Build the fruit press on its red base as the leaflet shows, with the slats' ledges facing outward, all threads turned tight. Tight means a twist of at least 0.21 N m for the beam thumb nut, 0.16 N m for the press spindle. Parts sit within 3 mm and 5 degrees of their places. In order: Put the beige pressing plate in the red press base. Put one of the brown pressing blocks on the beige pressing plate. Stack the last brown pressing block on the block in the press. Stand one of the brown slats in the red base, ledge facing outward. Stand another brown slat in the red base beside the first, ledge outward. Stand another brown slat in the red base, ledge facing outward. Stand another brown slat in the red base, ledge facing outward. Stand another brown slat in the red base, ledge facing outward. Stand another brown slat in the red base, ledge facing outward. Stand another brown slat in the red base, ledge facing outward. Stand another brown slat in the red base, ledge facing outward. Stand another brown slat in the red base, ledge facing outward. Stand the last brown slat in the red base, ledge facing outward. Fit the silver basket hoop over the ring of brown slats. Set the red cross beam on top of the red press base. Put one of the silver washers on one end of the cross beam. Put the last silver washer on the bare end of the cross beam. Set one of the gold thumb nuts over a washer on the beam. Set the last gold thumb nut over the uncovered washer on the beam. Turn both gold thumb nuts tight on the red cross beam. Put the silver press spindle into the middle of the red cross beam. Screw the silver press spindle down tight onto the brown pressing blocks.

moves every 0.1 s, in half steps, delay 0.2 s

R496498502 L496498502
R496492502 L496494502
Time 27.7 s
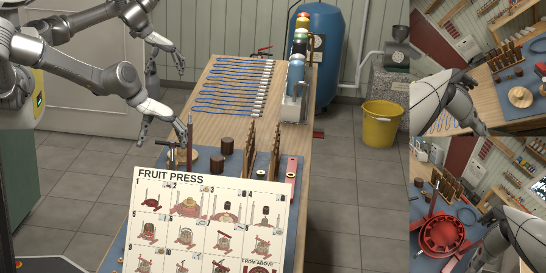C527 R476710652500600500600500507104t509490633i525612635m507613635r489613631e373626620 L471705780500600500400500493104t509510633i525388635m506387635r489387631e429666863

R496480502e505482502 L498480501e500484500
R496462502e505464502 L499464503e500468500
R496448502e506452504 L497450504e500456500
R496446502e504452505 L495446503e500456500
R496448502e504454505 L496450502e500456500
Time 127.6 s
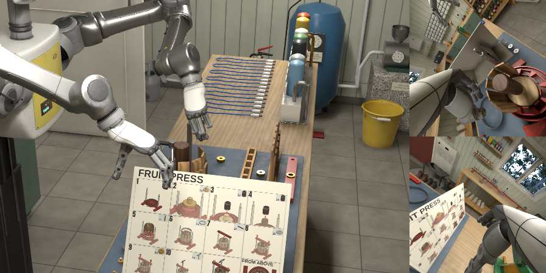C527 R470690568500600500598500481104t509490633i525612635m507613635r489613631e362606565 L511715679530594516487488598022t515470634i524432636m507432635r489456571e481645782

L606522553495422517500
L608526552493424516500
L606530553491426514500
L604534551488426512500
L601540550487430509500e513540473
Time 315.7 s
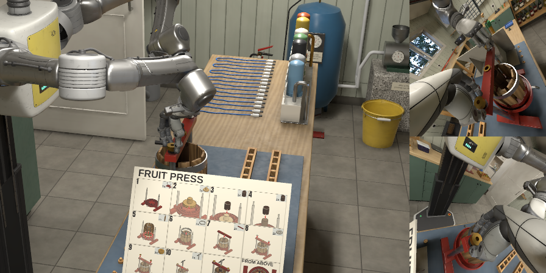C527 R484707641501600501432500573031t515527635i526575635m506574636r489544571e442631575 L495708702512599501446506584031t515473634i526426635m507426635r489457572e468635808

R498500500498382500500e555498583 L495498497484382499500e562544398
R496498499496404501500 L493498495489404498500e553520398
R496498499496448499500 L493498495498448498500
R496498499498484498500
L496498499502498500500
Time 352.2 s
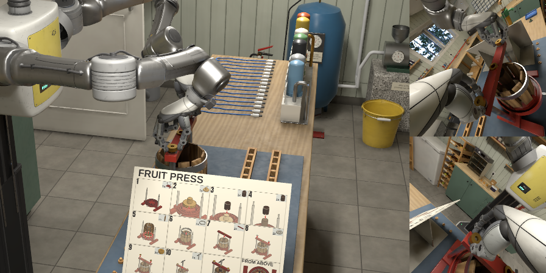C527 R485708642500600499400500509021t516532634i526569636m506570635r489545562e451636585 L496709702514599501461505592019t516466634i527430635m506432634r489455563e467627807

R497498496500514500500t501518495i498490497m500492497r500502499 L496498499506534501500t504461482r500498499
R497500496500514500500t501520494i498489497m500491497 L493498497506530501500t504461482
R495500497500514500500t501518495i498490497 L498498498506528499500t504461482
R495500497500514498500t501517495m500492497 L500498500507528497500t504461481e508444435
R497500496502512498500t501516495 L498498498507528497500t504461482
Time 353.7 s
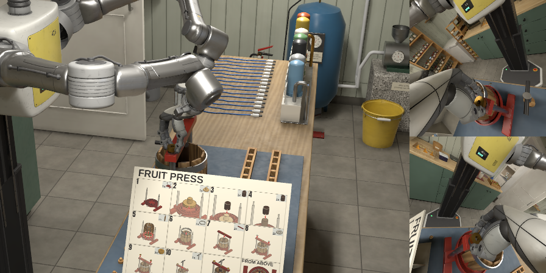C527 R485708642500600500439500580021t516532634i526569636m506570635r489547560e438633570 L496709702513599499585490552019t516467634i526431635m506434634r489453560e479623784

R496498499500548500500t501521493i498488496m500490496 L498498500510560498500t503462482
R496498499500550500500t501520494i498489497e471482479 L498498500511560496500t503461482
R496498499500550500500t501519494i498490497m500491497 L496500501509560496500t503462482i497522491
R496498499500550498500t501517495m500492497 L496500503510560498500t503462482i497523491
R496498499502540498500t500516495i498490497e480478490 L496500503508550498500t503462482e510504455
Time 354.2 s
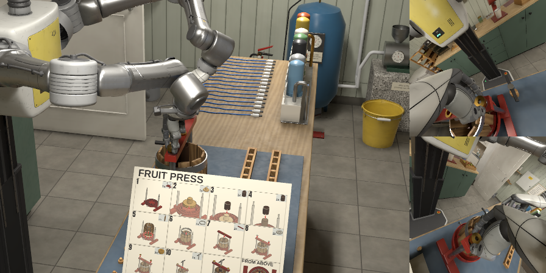C527 R485708642500600500480500598021t516532634i526569636m506570635r489547560e430628564 L496708701513599499599487501019t516467634i525429636m505434634r489453560e483625772

Rt500515496i498490497 L497498507506528497500t502463482i498525491m500510496
R496498501500506500500t500513496 Lt502463483m500507497
Rt500514496i498488497m500490496 L500498510t502463483
Rt500515496 Lt502464483
R497498505t500515496 Lt501465483
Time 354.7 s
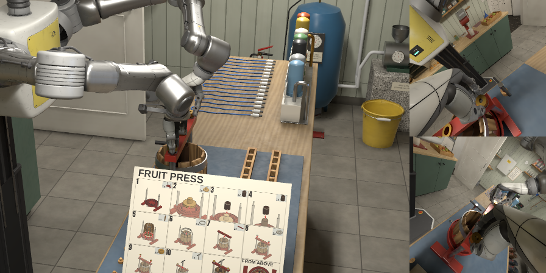C527 R484708641500600501503499600021t516533634i526570636m507571635r489547560e427624562 L496709700513599500595488473016t516465633i527429635m506438633r489453560e484625766

Rt500515495 Lt501465483
Rt500515495 Lt501465483
Rt500516495i498490497 Lt501465483
R497498505500500500500t500515496 Lt501465483m501506497
Rt500516496 Lt501465483
Rt500516495 Lt501465483
Rt500516495 Lt501465483
Rt500512497i499492498m500493498 Lt501465484
Rt500504499i500497499m500498499 Lt500466485m500505498
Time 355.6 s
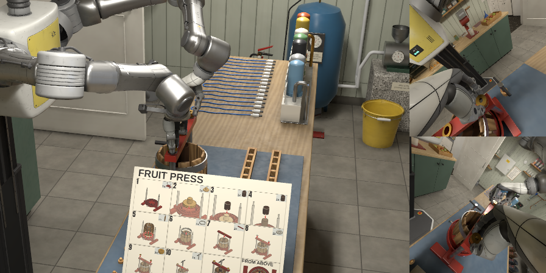C527 R484708642500600501503499600023t515531634i527570636m507571635r489547560e427625562 L496709700513599500595487473016t516465633i527429635m506438633r489453560e484625766

Rt500499500i500501500m500501500 Lt500467485i495524491
Lt500467485
Rt500499500i499501500m500501500 Lt500468486m500504498
Ri500501500m500501500 Lt500468486
Rt500497500i500503500m500503500 Lt500468485
Ri500504500m500503500 Lt500467485m501505498
Rr500499501 Lt500467485
Rm500500499r500498505 Lt500466485
R499498504498496500500i500500499m500499500r500497507 Lt500466484i496525490
R499498504498480498500r500497507 Lt500466484
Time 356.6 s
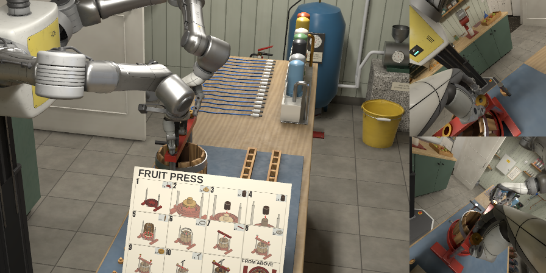C527 R484708642500600501503499600031t515528634i526575636m507575635r489547560e427624562 L496708700513599500595487473016t516465633i526429635m506438633r489453560e484625766

R496500503498462498500r500499506 Lt499467484
R496500503498442500500r500500504e539536523 Lt499466484
R499498504498424500500r500500503 Lt499466484
R499498506500412500500e563534551 Lt499465484i497526490
R499498506500414502500 Lt499465484
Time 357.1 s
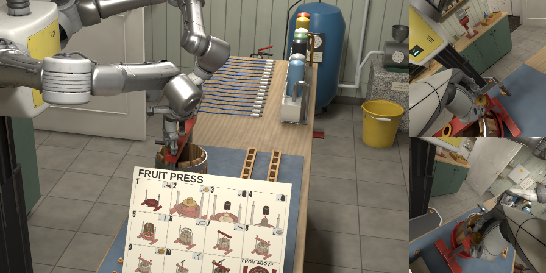C527 R484709641501600500470500596031t515528634i526574635m507575635r489544570e434631566 L496708700513599500595487472016t516465633i525428635m506438633r489453560e484625766

R497498507498444502500 Lt499465484
R497498505 Lt499466484
Lt499466484
Lt499466484m500504498
R499498504 Lt498466484
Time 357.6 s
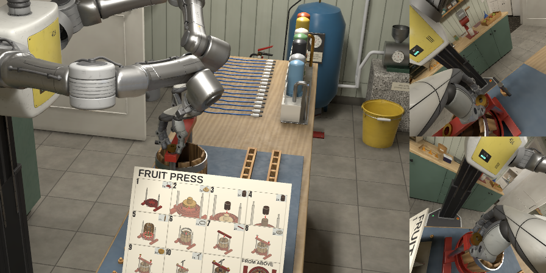C527 R484709641500600501429500570031t515528634i526574635m507574635r489543571e441634573 L496708700513599500595487472016t516465633i526429635m506438633r489453560e484625766

Lt498466484
R499498506 Lt498466484m501504499
R498496511 Lt498466484
Lt498466484
Lt498466484
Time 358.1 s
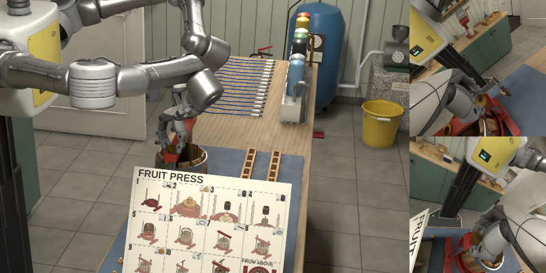C527 R485709641500600500429500570031t515528634i526574635m507574635r489543571e442634574 L496708700513599500595487473016t516465633i526429635m506437633r489453560e484625766

Lt498467485
Lt497467485i496525490m500503499
Rt500501500i500499500m500498500 Lt497467485
Rt501504500i500495500m500495500 Lt497468485
Ri500492500m500495500 Lt497467485
Rt501504500i500496500m500495500 Lt497466484i498526490m501504498
Rt500499500i499495500m500499500 Lt497465484
Rt501514496i498494498m500493497r500500499 Lt497465484
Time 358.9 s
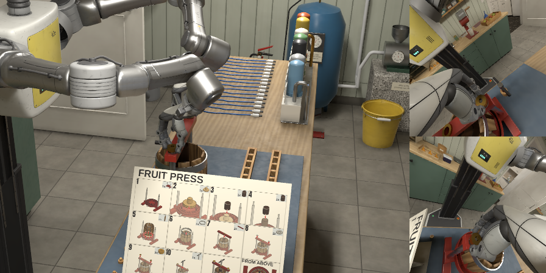C527 R485708642500600500429500570024t515530634i526570635m507571636r489543571e442634574 L496708701513599500595488472016t516465633i524428635m506437634r489453560e484625766

Rt503530489i498486495m499486493r500500497 Lt497466484m501503499
Rt505541481i497481492m499480490 Lt496466484
R499498504500502500500t505539483r500500497 Lt496467485
R499498504500520500500t504539483i497481493m499480491r500500497 Lt496467485i496525490
R499498504500544498500t504538483r500500497e477488478 Lt496468485m501502499
R499498504500572498500t504539482r500500497 Lt496468485
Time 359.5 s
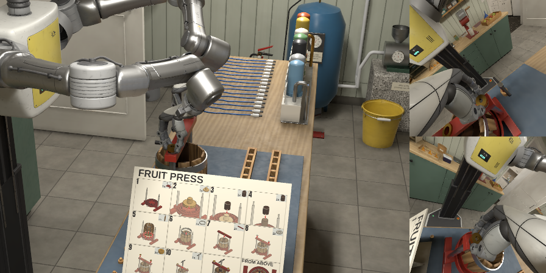C527 R485709642500600500430500572020t516533634i526568635m507569635r489543568e441634573 L496708700513599500595487473016t516465633i527429635m506437634r489453560e484625766

R497498505500592500500t504538482r500501497 Lt496468486m501502500
R498498502500602500500t504538482r500501497e441456459 Lt496468486
R498498502500604498500t504538482r500501497 Lt495468486
R499498504500590498500t504538482m499479490 Lt495469486m500501500
R499498504502574498500t504537483r500501498e475432507 Lt495469487i495523491
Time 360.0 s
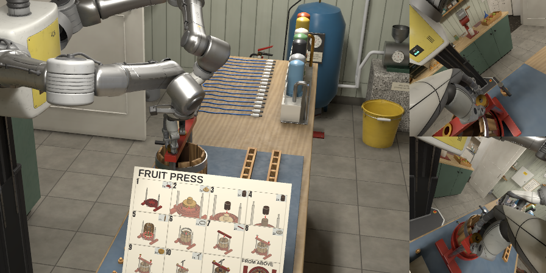C527 R484709642500600499497501600019t516534633i527568635m507570635r489544563e427623563 L496708700513599500595487473016t516465633i527429635m507437634r489453560e484625766

R499498504500562498500t504538482e483454505 Lt495470487m501500500
R497498505500554500500t504537482r500502499e483506485 Lt495470487
R495498505500552500500t504537483i495480492m500481491 Lt495469487i497524491m501501500
R495498505500556498500t504537483 Lt495468485i497525490m501502499
R495498507500558498500t504537483 Lt496465484i496529489m500506499
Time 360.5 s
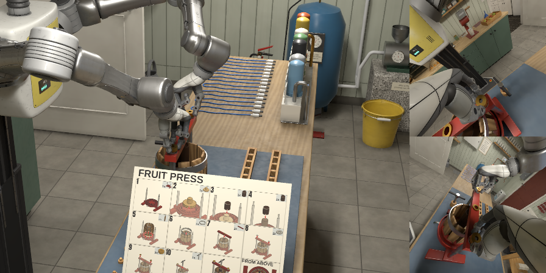C527 R484709642499600500555501583018t516534633i528568635m505568635r489546560e421618560 L496708700513599500595488473017t516465633i525428635m506437634r489453560e484625766

R497498507502558498500t504537483 Lt496465484
R497498507500558500500t503537483 Lt496464484
R499498506500560500500t503536483 Lt496465484
R499498504500560498500t503536484e527524515 Lt495467486i496525491m501503499
R499498504500560498500t503536484i495482493 Lt494469487i496523491m501502499
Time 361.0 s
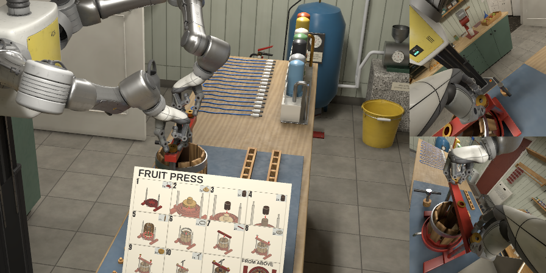C527 R484709642500600500589500546018t516534633i527567635m506569635r489547560e421632556 L496708700513599500595488473016t516466633i526429636m506438634r489453560e484625766

R499498504498558500500t503536484 Lt494471489i497523492m501501500
R499498504498558500500t503536484 Lt493472489i497524491m501501500
R498498502498548500500t503536484 Lt493472489
Rt503536484i495483493 Lt493473490i495523492m501501500
R500498500498510500500t503536484 Lt492474490i495522492m501500500
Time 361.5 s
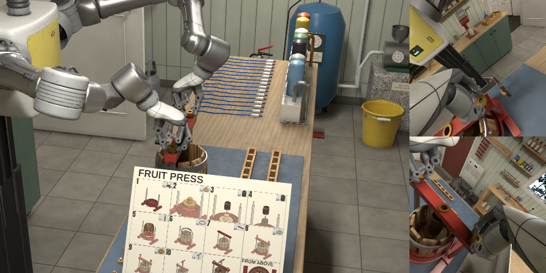C527 R484709643501600500600499497019t516533633i527566635m506570635r489547560e430635562 L496708700513599500595487473016t516466634i527429636m506438634r489453560e484625766

Rt503536484 Lt492475490
Rt503537483i495482493m499478490 Lt492474490
R498498502500500500500t503537483 L499498504500500500500t492474490
Rt503537483 Lt492474490
Rt503537483m501478490 Lt492474490
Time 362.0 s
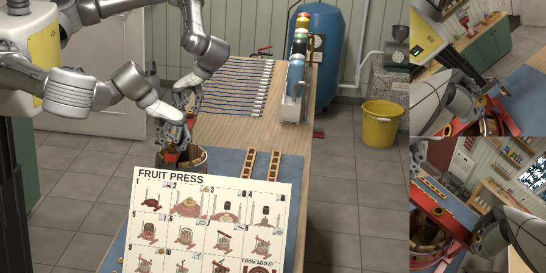C527 R484709643501600500600499491019t516533633i527566635m505570635r489547560e431636563 L496708700513599500595487473017t516466634i525429636m506438634r489453560e484625766

R498498500t503537483i497483493 Lt492475490
R496498503500500500500t503537483 L496498503500500500500t492475490
R496498503t502537483 Lt492475490
Rt502537483 Lt492474490
Rt502537483 Lt492475490
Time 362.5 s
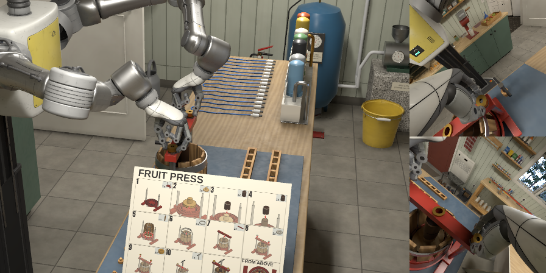C527 R484709643501600500600499492019t516533633i526565635m506571636r489547560e430636563 L495708700512599500595489472017t516466634i525429636m507438634r489453560e484625765

Rt502537483 Lt492475490
Rt500520494i498491497m500488496 Lt495487496i499512497
Rt500499500i500499500m500499500 Lt500499500i500501500
Ri500501500m500501500 Lt500501500i500499500m500499500
L498498502
Rt500500499i499501500 Lt500500499i499499500m500498500
Rt500499500i499501500m500500499 Lt500501500m500497500
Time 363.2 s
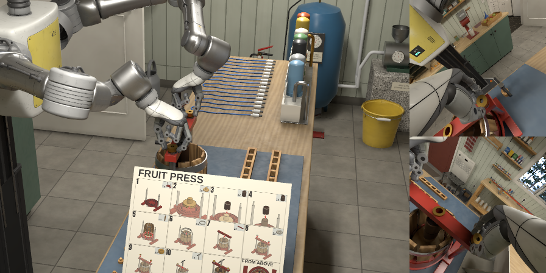C527 R484709643501600500600499492023t515531634i527568635m506573636r489547560e430636563 L495708700512599500595488472020t515468634i526427636m507437634r489453560e484625765

Rt499495500i499505500m500504500 Lt499505500i499496500m500493501
Rt499494500i499508499m501505499r500498505 Lt499508500i499492499m500484501r500502505
Rt499496501i499508500m501505500r500497507 Lt499509500i500490499m500480501r500503507
Ri499505500m501501499r500498508 Li500495499m500487500r500503507
Ri500501501m500498500r500499506 Li501500500m500497500r500501506
Ri500499500m500497500 Li500503500
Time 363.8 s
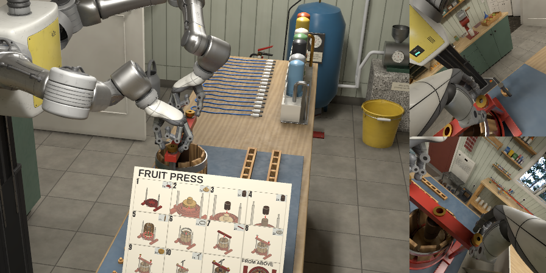C527 R484709643501600500600499492036t514525634i526576635m507578635r489544567e430636563 L495708700512599500595488472044t514477634i525417635m507418635r489456567e484625765

R500486498500502500500r500500502 L499488504500498498500r500500503
R499464496498504500500i500499500r500500501 L500466508i500501500
R512454479r500500501 L487460527500484500500
R536462454 L462474556500460502500e477474570
R542476425500498500500 L443500574499438504500e467482600
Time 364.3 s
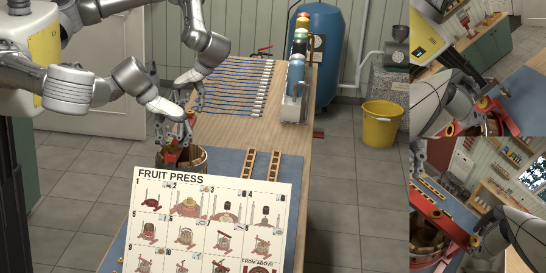C527 R485703641500600500599500490033t514526635i526575635m507575635r489544571e429632562 L495703703513599500597487477042t514478634i525420635m507420635r489456571e483622769

R527484399500492500500 L433526576497422507500e459498614
R502484385500484500500 L432546568498414509500e454512617
R479482382500476500500 L434554558495412507500e448516610
R463476383500470498500 L440566548495412507500e448522598
R452474387500468500500 L451578540493412505500e449526585
